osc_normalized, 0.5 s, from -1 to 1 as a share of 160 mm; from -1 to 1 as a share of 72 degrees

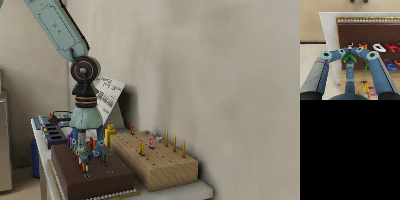R 347 -136 125, -2 0 -100, 49 87 -1, 5, tips 0 -11 146, 9 5 146, -8 5 146. Base. Camera 175 -924 433, 42 89 -17, 91 -42 2

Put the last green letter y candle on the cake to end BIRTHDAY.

[-0.001, 0.007, -0.131, 0.007, 0.021, -0.050, 1.00, 0.000, 0.006, 0.001, 0.000, 0.000, 0.000, -0.001, -0.007, 0.005, 0.000, 0.000, 0.000]
